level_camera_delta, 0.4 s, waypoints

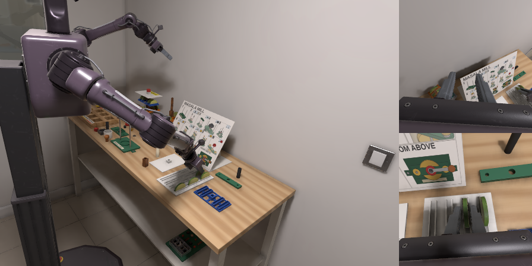R 74 680 1090, 45 79 42, 68 0 -73, 17. L -155 196 1510, 77 62 14, 19 0 -98, 37. Base. Camera 721, 4 40 92, 99 -10 0

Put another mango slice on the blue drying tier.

R500504500500500500490 L500500500500500500500 B500500500
